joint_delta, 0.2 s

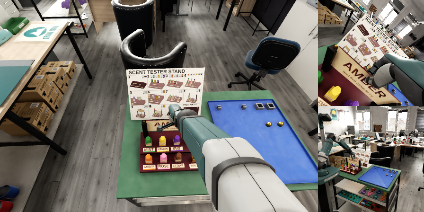R joints -92 29 104 7 2, 23 608 184, -2 6 -100, -1 100 6, 0, tips 15 39 124, 21 54 125, 4 54 125. Torso joints 692. Base. Head 87 53. Camera -56 248 776, 3 61 -80, 100 -5 0

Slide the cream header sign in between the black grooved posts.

R499508505486501500t500510496i499493497m500496498 B500500500
